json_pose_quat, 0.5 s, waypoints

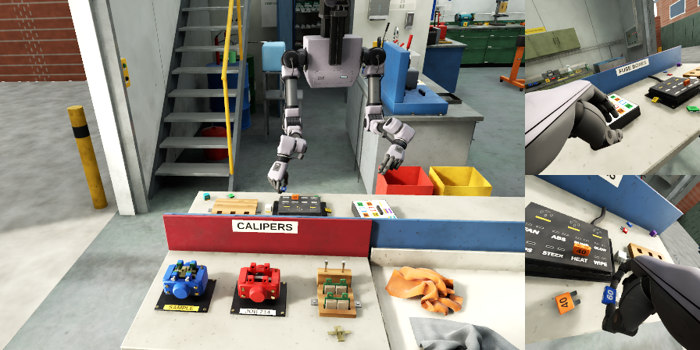R 545 -307 36, -6 11 -99, 81 -58 -12, 13, tips 15 26 108, 22 64 110, 5 44 68, -11 40 60, -27 37 55. L 576 141 136, 16 -48 -86, -91 27 -32, 20, tips 14 -29 124, 22 -64 125, 5 -64 125, -11 -40 66, -27 -38 59. Base. Camera 2066 -403 884, -89 0 -45, 2 100 -3
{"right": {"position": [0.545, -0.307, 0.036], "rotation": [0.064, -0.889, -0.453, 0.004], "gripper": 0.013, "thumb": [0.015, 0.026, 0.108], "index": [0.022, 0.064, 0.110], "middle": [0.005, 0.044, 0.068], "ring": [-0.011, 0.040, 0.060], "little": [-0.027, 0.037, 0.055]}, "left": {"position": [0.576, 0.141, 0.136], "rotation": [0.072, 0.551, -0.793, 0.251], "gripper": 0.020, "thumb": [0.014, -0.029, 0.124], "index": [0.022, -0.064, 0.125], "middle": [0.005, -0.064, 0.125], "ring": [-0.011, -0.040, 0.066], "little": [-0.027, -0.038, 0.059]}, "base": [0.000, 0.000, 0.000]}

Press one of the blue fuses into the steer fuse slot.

{"right": {"position": [0.566, -0.172, 0.072], "rotation": [0.279, -0.785, -0.553, 0.012], "gripper": 0.000, "thumb": [0.016, 0.035, 0.105], "index": [0.022, 0.055, 0.105], "middle": [0.005, 0.044, 0.063], "ring": [-0.012, 0.042, 0.056], "little": [-0.027, 0.038, 0.052]}, "left": {"position": [0.587, 0.067, 0.148], "rotation": [0.124, 0.398, -0.841, 0.346], "gripper": 0.021, "middle": [0.005, -0.065, 0.125], "ring": [-0.012, -0.040, 0.065]}}
